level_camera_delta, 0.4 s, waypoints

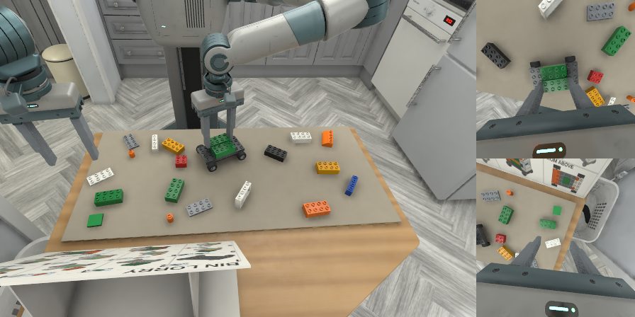R -346 436 387, 0 100 -1, -97 0 -23, 76. L -33 527 553, 0 100 0, -87 0 -49, 62. Base. Camera 594, 4 74 67, 100 -5 0

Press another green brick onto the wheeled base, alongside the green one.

R500500500 L499523501500500500490 B500500500
